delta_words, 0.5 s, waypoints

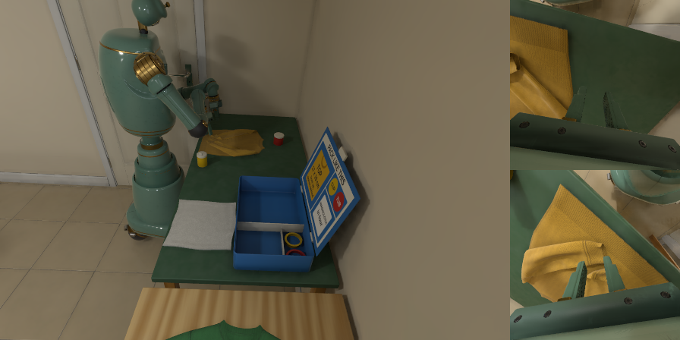R -230 776 1398, 27 95 -15, -74 30 60, 29. L -198 775 1601, 17 99 0, 1 0 100, 29. Base. Camera 1597, 3 59 80, 100 -5 0

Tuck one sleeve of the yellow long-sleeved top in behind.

R right 130 up 20 away 40 tipaway 18 cw 28 tipright 7 L left 29 near 30 tipleft 6 B500500500
